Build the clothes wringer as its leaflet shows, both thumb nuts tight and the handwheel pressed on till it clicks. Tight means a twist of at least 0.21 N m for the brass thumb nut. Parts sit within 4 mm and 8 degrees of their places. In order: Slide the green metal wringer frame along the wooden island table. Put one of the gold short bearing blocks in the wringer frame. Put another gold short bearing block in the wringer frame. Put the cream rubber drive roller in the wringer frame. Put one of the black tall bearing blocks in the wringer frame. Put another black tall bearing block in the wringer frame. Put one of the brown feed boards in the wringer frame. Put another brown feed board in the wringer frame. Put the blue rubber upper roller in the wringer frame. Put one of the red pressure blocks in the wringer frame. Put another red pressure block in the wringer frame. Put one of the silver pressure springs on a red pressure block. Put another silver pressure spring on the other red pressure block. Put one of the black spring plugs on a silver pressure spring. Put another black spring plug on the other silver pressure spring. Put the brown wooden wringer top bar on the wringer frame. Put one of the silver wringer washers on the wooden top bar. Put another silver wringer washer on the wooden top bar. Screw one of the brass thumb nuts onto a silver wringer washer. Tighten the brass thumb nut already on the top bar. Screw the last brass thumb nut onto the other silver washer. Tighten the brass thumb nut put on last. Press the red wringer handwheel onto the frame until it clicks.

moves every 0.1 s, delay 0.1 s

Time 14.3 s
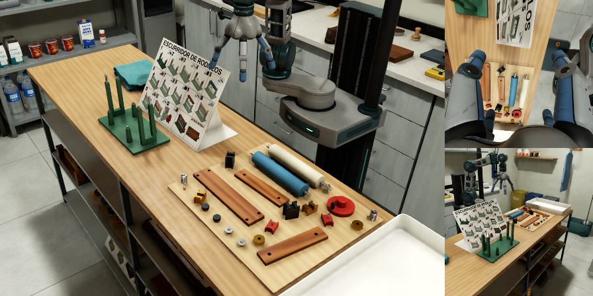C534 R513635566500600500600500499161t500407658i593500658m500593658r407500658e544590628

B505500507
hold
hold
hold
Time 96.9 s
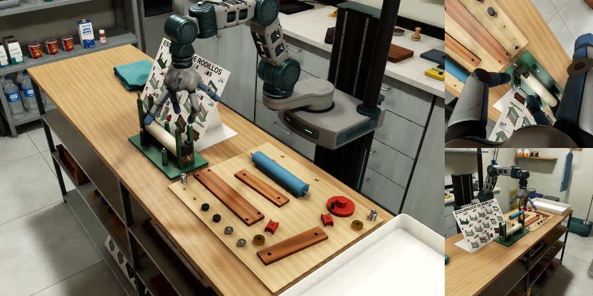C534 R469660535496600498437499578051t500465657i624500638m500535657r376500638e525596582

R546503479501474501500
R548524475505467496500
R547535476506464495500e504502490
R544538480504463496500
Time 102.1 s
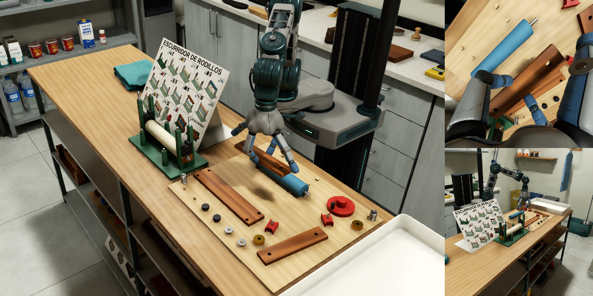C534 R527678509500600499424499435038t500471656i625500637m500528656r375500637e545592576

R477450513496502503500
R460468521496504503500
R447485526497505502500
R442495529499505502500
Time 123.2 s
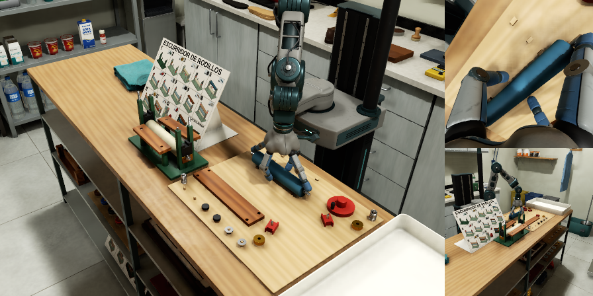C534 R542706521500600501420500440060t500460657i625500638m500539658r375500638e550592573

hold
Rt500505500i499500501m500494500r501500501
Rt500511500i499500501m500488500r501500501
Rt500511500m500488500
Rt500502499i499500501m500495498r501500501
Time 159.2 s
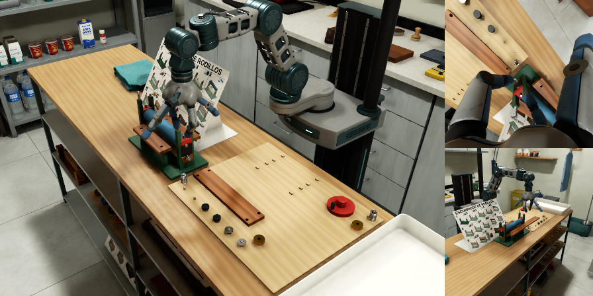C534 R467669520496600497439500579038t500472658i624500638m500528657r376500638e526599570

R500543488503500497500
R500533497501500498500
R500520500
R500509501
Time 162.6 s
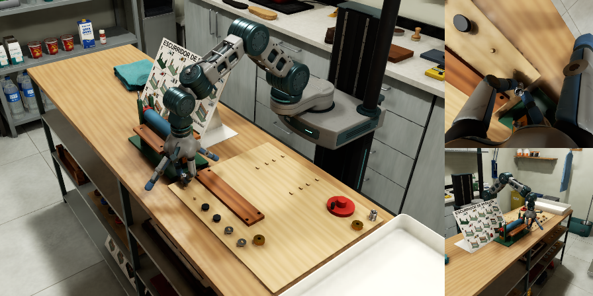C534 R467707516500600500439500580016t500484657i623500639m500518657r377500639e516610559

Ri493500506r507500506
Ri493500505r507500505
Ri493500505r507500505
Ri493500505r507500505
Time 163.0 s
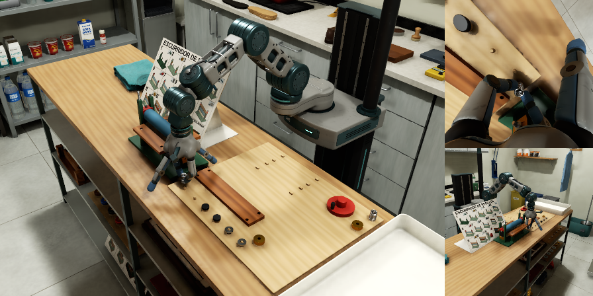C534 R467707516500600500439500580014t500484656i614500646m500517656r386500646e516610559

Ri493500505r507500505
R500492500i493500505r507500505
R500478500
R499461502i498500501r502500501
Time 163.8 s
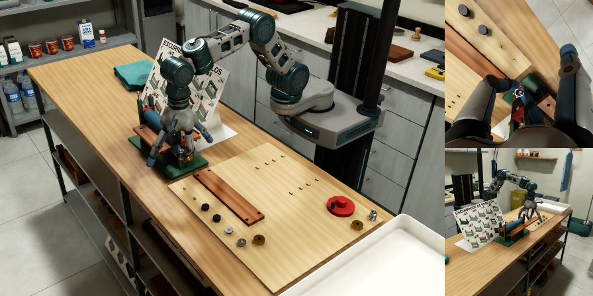C534 R466681518498600499439500579014t500484656i607500651m500517656r393500651e521604564

R483448534496498506500
R476462547497498506500
R472476554498499505500i496500502r505500502
R469487557500500503500
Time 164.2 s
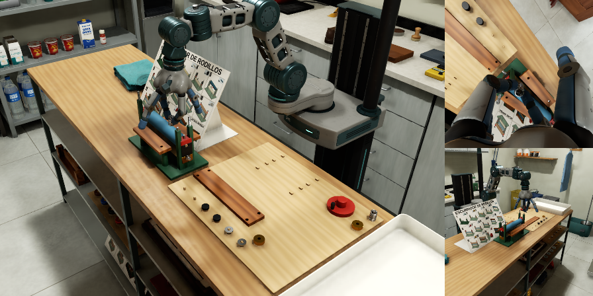C534 R457662534490599494436499577014t500484656i601500654m500517656r399500654e525597575

R468494559501500502500
R468497560
R468499560502500501500
R468500560
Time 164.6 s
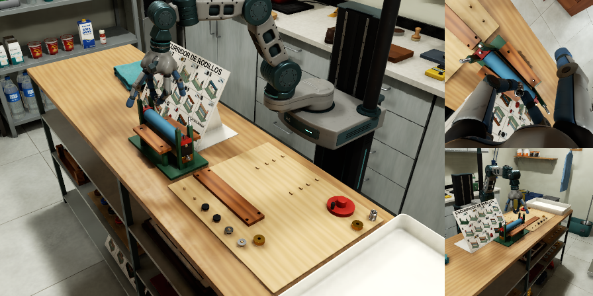C534 R443659559487599494436496577014t500484656i599500655m500517656r402500655e520596587

R468500559502501499500
R472506551503503495500
R479517537503504490500
R487526519503503489500
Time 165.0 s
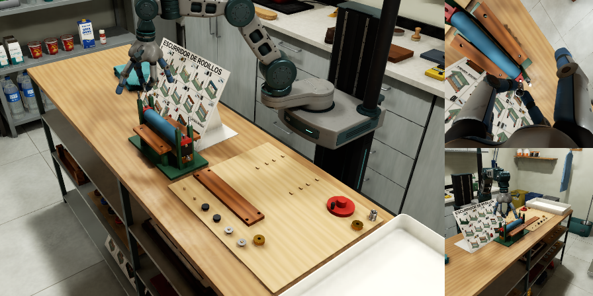C534 R431661582492600498438497578014t500484656i598500656m500517656r403500656e509601596

R494530507
R499526501
R502517499
R501509500
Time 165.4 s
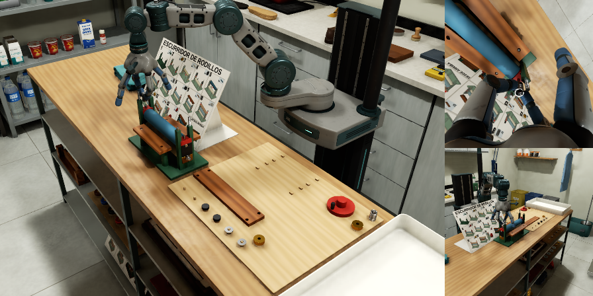C534 R429672586500600500439500579014t500484656i598500656m500517656r403500656e500607597

R500504500
hold
hold
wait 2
R500501499
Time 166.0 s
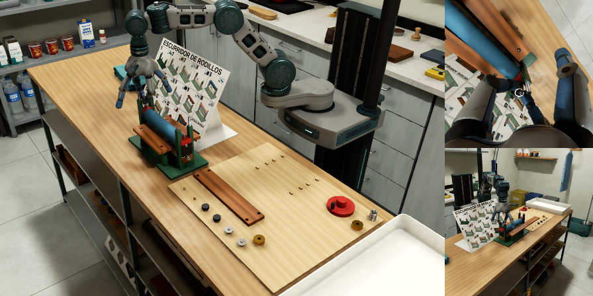C534 R429674586500600500439500579014t500484656i598500656m500517656r403500656e501607597

R501502499
R501503499
R500504500
R500505500
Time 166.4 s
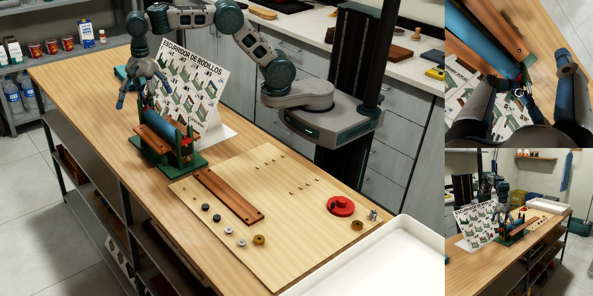C534 R429675585499600500439500579014t500484656i598500656m500517656r403500656e501607597

R500505500
R500504500
R500504500
R500505500
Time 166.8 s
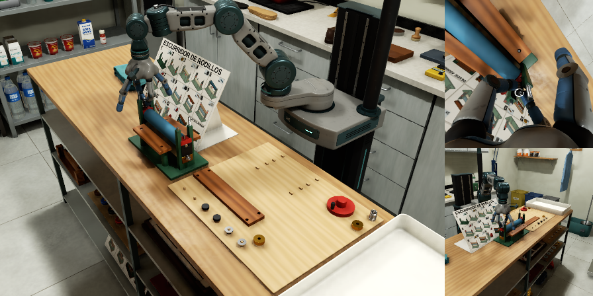C534 R429677585500600500439500579014t500484656i598500656m500517656r403500656e501607597

R500505500
R500504500
hold
hold
Rt500504498i499500500m500492496
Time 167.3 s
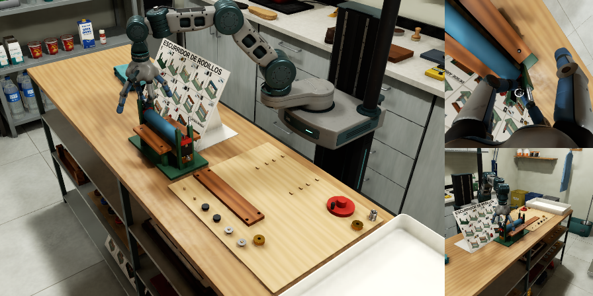C534 R429678585499600500439500579014t500484656i598500656m500517656r403500656e500607597

Rt500501500m500497499
Rt500499500i501500500m500501500
Rt500497500i501500500m500503500
Rt500495500m500505500
Rt500491500i512500493m500509500r488500493
Rt500493501i518500489m500507501r482500490
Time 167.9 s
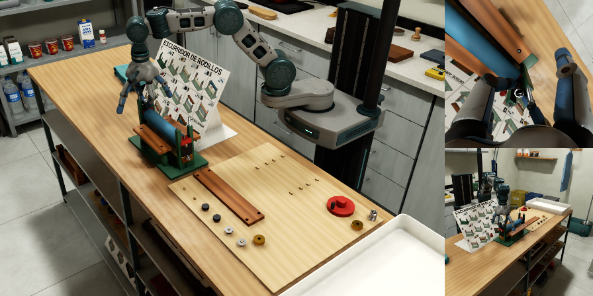C534 R429679585500600500439500579023t500479657i599500655m500521656r402500655e500607597

Ri519500487m500504501r484500490
R500497500i513500490r488500491
R500485500t500499500i509500493r489500492
R500472500i506500495r493500495
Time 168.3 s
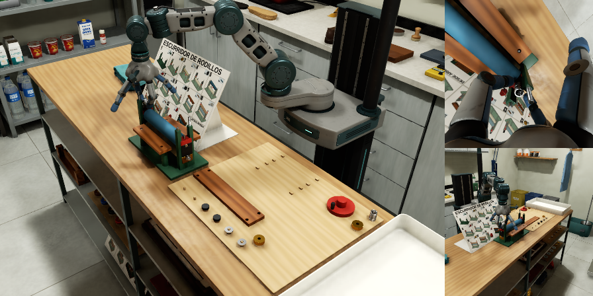C534 R429678585500600500439500579034t500474657i619500642m500527657r384500644e500607597

R501461500r495500496
R502456499500500501500r498500498e502498505
R510453494498498507500r498500498e521481509
R522455488497496513500e545467507
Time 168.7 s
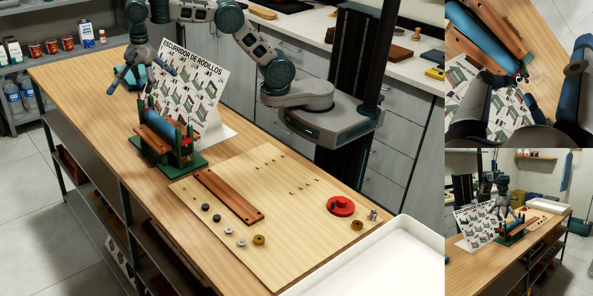C534 R430661585497600500439499579035t500473657i624500638m500527657r377500639e501606598

R540470477498493510500e556468500
R551488466499489504500e553476495
R554498464501486500500e548483494
R557500464501485499500e544488496
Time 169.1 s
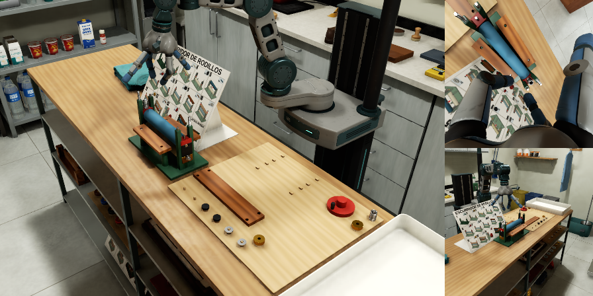C534 R447650574485599495430493571035t500473657i624500638m500527657r376500638e522594598

R558500464501483499500e542492498
R557500464501481499500
R556500463501480499500
R556500463501479499500
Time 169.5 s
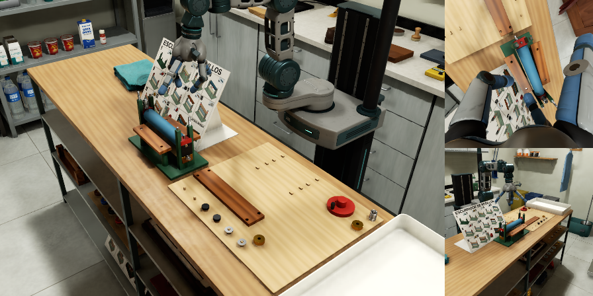C534 R471651559486599493414492550035t500473657i624500638m500527657r376500638e541590597

R556500463501478499500
R556500463501477500500
R557500464501477500500
R557500464501477500500
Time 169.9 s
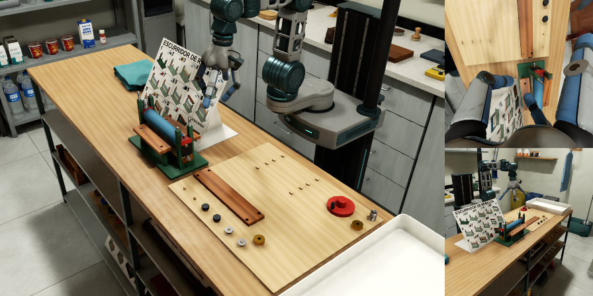C534 R495651543488599491402490519035t500473657i624500638m500527657r376500638e554590598

R556500464501476499500
R556500463501476499500
R556500463500476500500
R556502463501475500500
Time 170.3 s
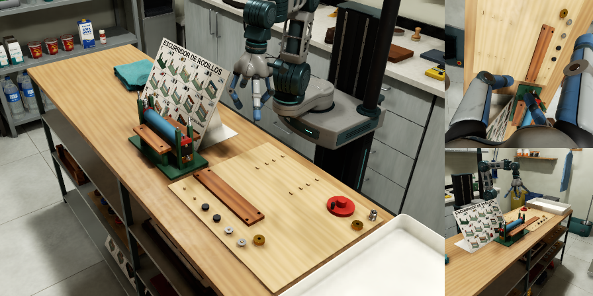C534 R520651528491599489402490484035t500473657i624500638m500527657r376500638e560591598

R555507464502476499500
R554513464504476498500
R553519465507476497500
R552525465508477497500
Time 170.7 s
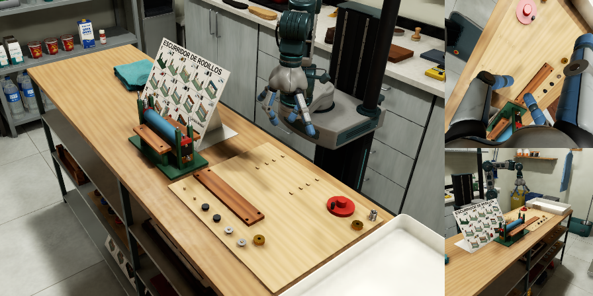C534 R544655512496600492414493450035t500473657i624500638m500527657r376500638e562590590

R550530466506478498500
R549532468504478498500
R548534469501477499500
R547535469500477499500
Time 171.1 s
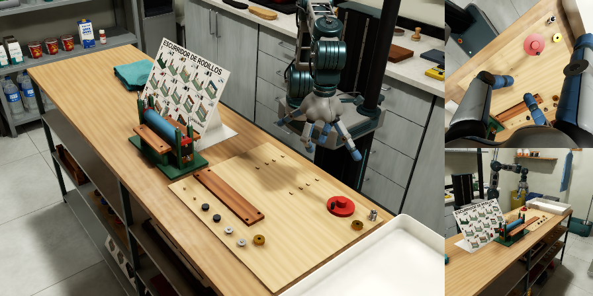C534 R565667499500600501435500424035t500473657i624500638m500527657r376500638e565590572

R547535469499478499500
R547536469499478500500
R546536468499478500500
R546535469499480499500
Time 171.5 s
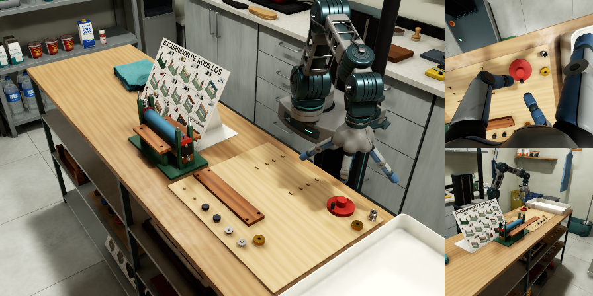C534 R586683486499600501464501407035t500473657i624500638m500527657r376500638e573594555

R541532472499484499500
R533528477498487500500
R520522486498493500500
R508516494499498499500
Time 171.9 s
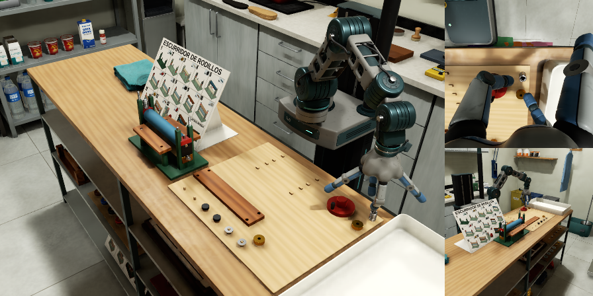C534 R603696475499600501486501401035t500473657i624500638m500527657r376500638e584602540

R500508497499500499500
R498503498
hold
hold
hold
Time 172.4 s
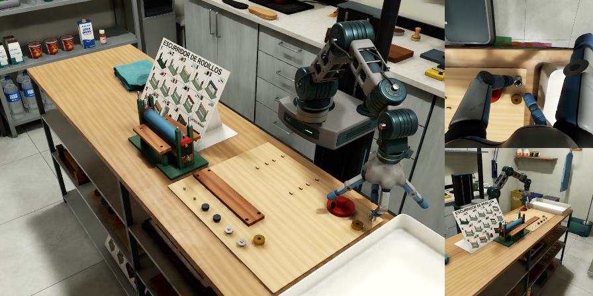C534 R604699474500600500487500401035t500473657i624500638m500527657r376500638e586604537

R500500500
R500502501
R500509502
R501516503
R501518502
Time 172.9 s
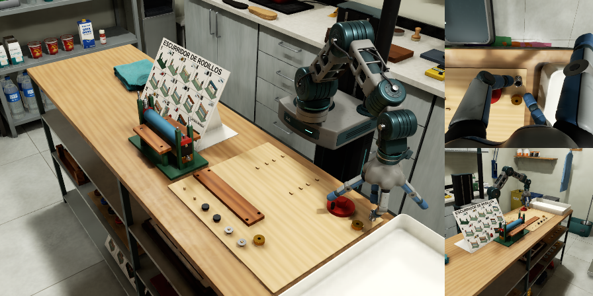C534 R604701474500600500487500401035t500473657i624500638m500527657r376500638e586604537

R500515501
R500508500
hold
hold
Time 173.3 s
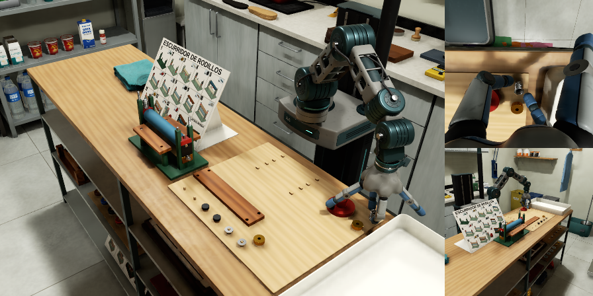C534 R604707475500600500487500401035t500473657i624500638m500527657r376500638e586606535

Rt500505500m500495500
Rt500502500m500499500
Rt500504499i499500501m500494498r502500502
Rt500504500i500500499m500495500r499500500
Ri500500499m500496500
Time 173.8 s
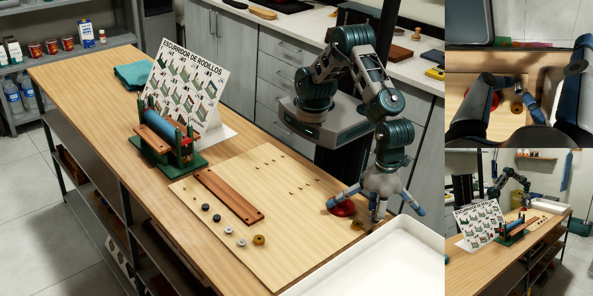C534 R604707475500600500487500401027t500477657i624500639m500523657r377500639e586606535

Rt500503501i501500499m500497501r499500499
Rt500504500m500496500
Rt500502499m500497499r501500500
Rt500505497i496500504m500492496r504500503
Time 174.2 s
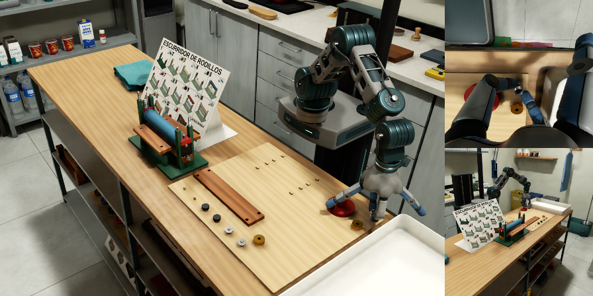C534 R604707475500600500487500401018t500482657i625500637m500518657r376500638e586606535

Rt500508496i493500506m500488494r507500506
Rm500489495r507500505
Ri493500505r507500505
Ri493500505r507500505
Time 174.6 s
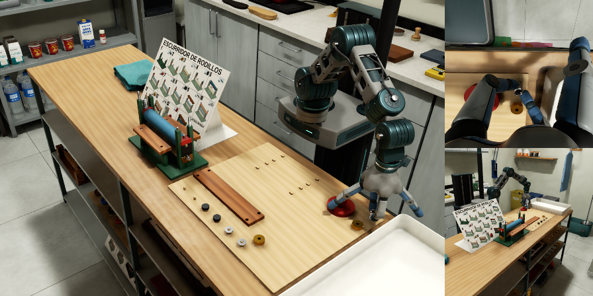C534 R604707475500600500487500401014t500483656i618500643m500516656r383500643e586606535

Ri493500505r506500504
Ri493500505r506500504
R499498501i493500505r506500504
R497487502t500506498i493500504r505500503
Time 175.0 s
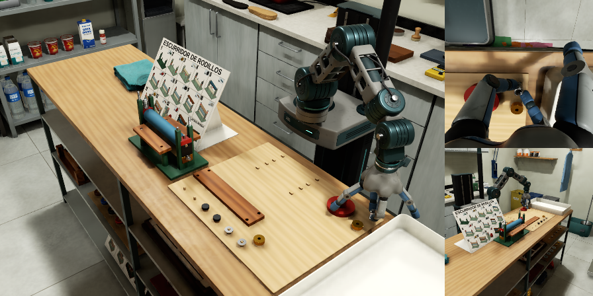C534 R604707475500600500487500401014t500484656i610500649m500516656r390500648e586606535

R491475504i493500504r505500503
R475472511500497500500i493500504r505500503
R457476519500493500500t500506497i493500504
R446479524500489500500r504500503
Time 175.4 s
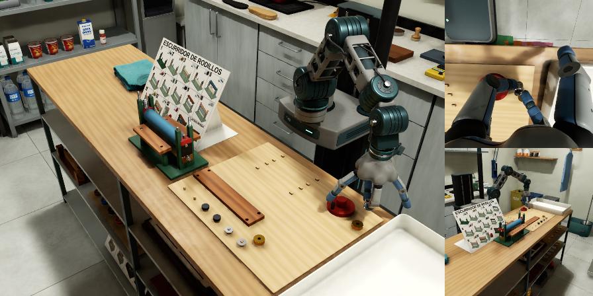C534 R597697478500600500490500401014t500483657i602500654m500516656r396500652e582602540

R444480526501488500500i497500501r504500503
R444481526501488500500r505500503
R443482526501487501500
R442482526501488501500
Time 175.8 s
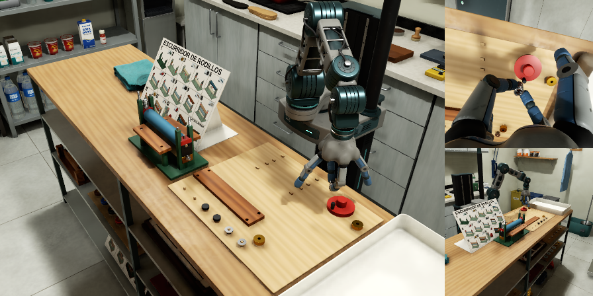C534 R573689489500600499508499400014t500484656i598500656m500516656r401500655e568595553

R442482526501489500500
R442482526500489500500
R443482526500489500500
R443481526501489501500
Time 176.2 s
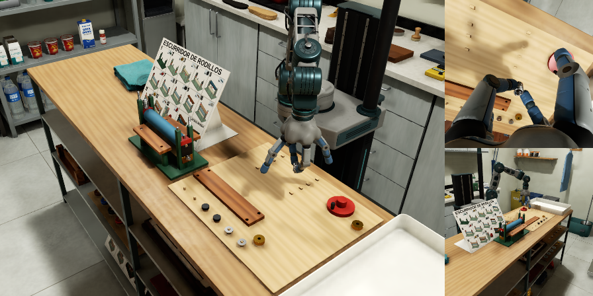C534 R548681500500600499525499403014t500484656i598500656m500516656r402500656e557592566

R443481525501489501500
R443482525501489500500
R443482526500490500500
R443482526500490501500
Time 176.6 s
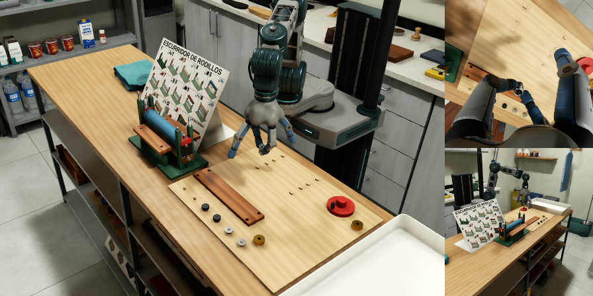C534 R523673511501600500541500409014t500484656i598500656m500516656r402500656e548591576

R443482526500489501500
R443482525500490501500
R443482526500491502500
R443482526498493503500
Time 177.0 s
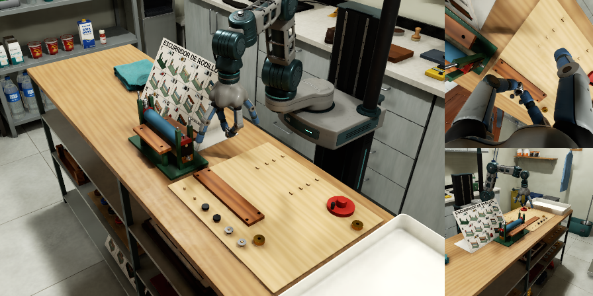C534 R499665522500600499554499416014t500484656i598500656m500516656r402500656e540592581

R444482526497494505500
R444484526498496504500
R448490524500497502500
R463509515502499498500
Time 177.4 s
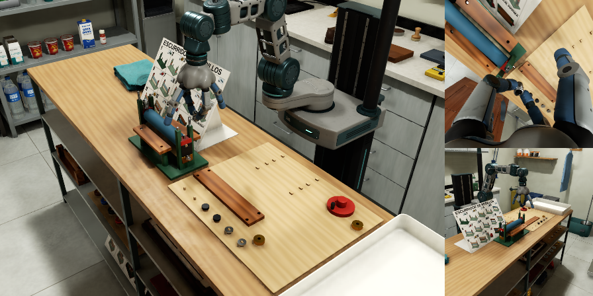C534 R475658533496600496561500421014t500484656i598500656m500516656r402500656e531593585

R481528507504501496500
R493534502503501497500
R499530500
R501520500
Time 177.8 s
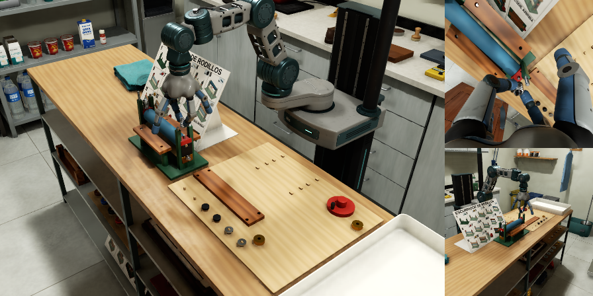C534 R467669536500600500561500421014t500484656i598500656m500516656r402500656e522597582

R501513500
R501506499
R500502500
hold
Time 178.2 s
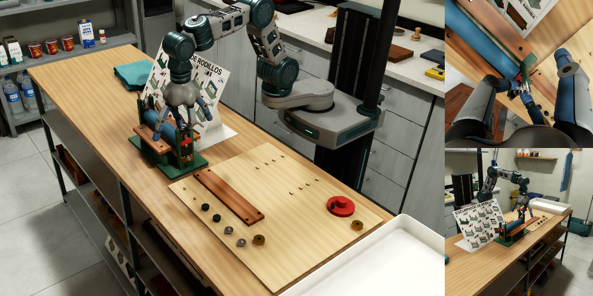C534 R467674536500600500561500421014t500484656i598500656m500516656r402500656e521598582

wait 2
R501500500
R501501500
R501502500
R501504501
R500504501
